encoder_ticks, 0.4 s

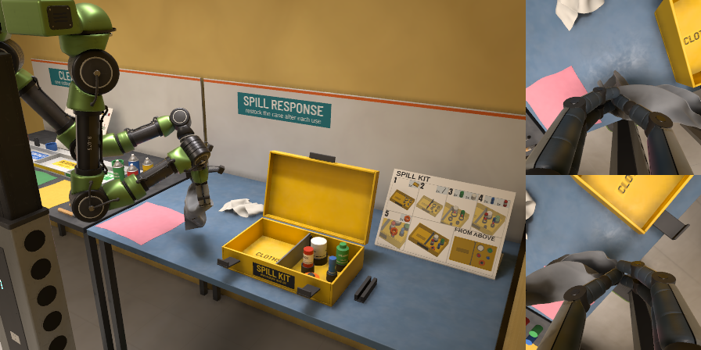R joints 31 -16 129 41 -91 114, 392 -312 1051, 13 -1 -99, -73 -67 -9, 0, tips 0 3 142, 12 13 146, -12 15 145. L joints -40 27 80 35 -94 103, 494 -193 1065, 14 -1 -99, -51 -86 -6, 0, tips 0 8 144, 12 0 144, -12 -3 146. Torso joints 796. Base. Camera -720 -1280 1736, 78 51 -38, 54 -84 -1
2397,1871,3512,2516,1012,3348,0,0,3,142,12,13,146,-12,15,145,1594,2360,2961,2446,983,3216,0,0,8,144,12,0,144,-12,-3,146,796,0,0,2048

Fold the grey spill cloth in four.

2386,1939,3502,2575,953,3271,0,0,16,134,12,-1,140,-12,4,141,1609,2303,3098,2386,1033,3328,0,0,-9,135,12,11,138,-12,13,138,796,0,0,2048
